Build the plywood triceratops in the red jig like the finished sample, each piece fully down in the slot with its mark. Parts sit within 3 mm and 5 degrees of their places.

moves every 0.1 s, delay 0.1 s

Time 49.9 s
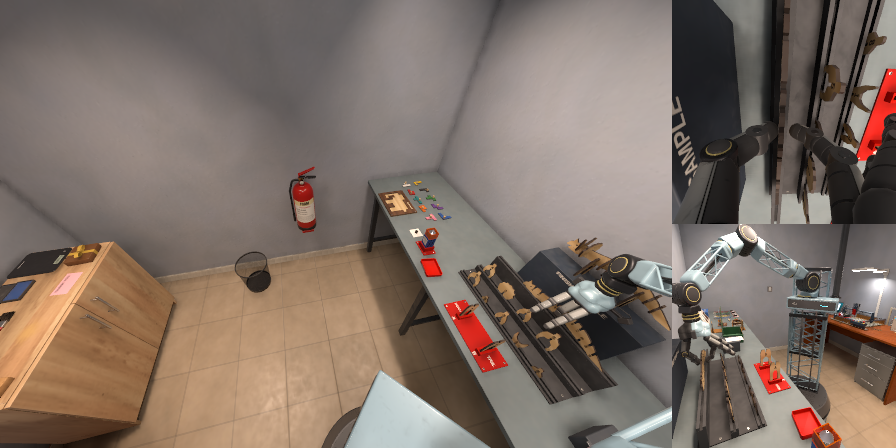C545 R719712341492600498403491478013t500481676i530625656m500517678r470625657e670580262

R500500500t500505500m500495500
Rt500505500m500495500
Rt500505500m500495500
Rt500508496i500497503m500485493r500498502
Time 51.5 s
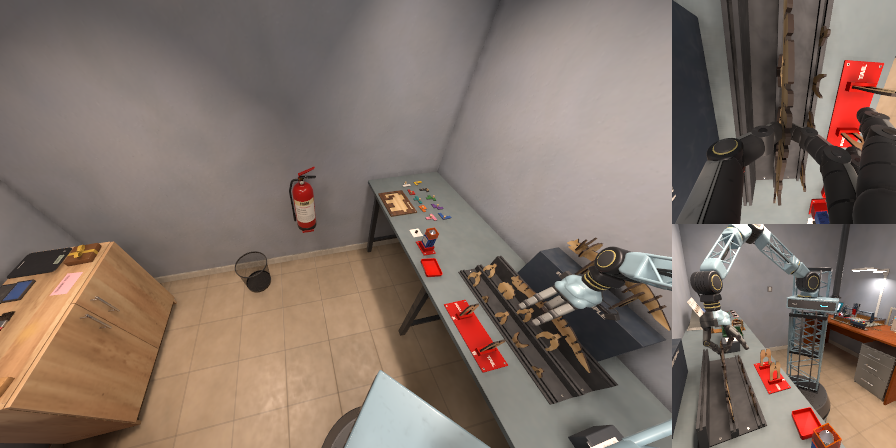C545 R696701340491600498403491478000t500488675i530601674m500510678r470601674e661562259

R446498499i500499500r500496501
R447497498
R447498498
R447499498i500498500
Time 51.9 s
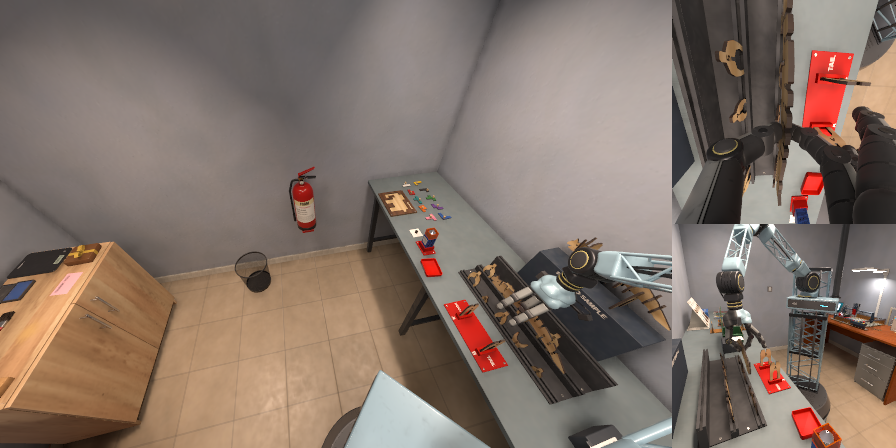C545 R674700339490599498403490478000t500488675i530598675m500510678r470595676e654552261

R447501499500500502500
R449503498i500497501
R456508498
R467511499
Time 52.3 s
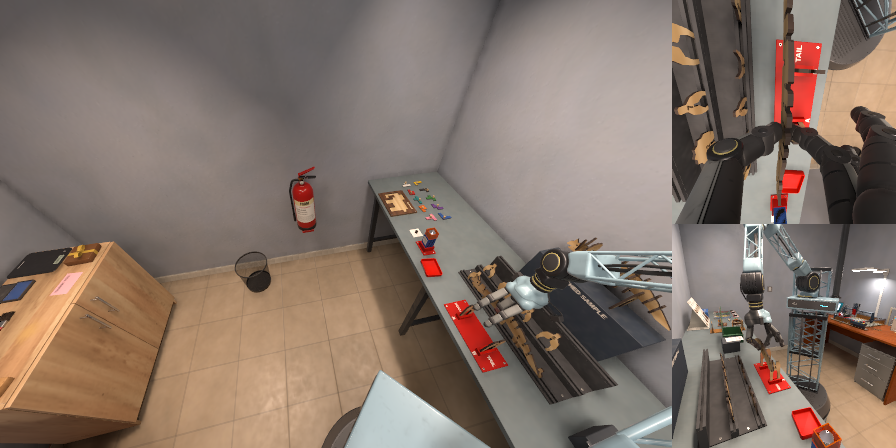C545 R652701338489599498403489478000t500488675i530595676m500510678r470594676e647546264

R482513500
R494512499
R500508499
R500503500
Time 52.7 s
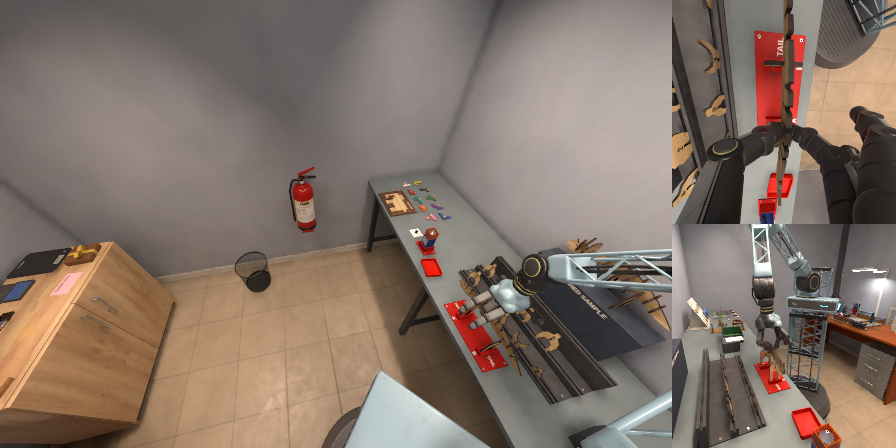C545 R643706338489599498403489478000t500488675i530594676m500510678r470594676e645546268

hold
hold
hold
hold
R500502500500500501500
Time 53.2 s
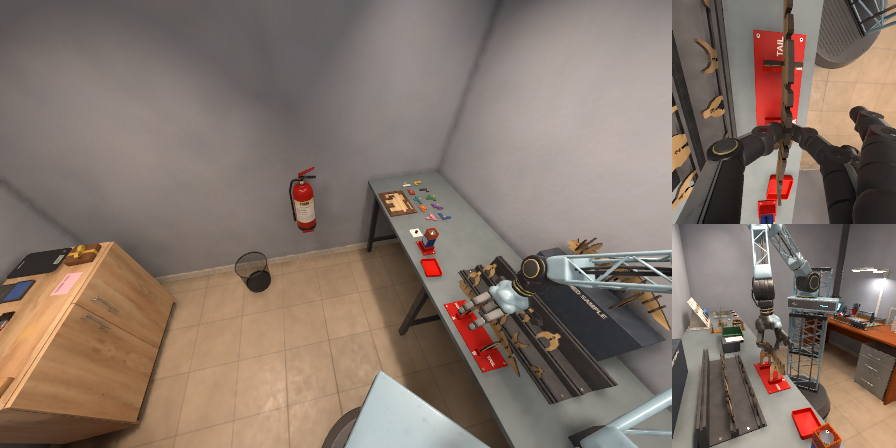C545 R643706338488599498403488478000t500488675i530594676m500510678r470594676e645546269

R499504500
R499505499500499501500
R499505500500499501500
R499505500500500501500
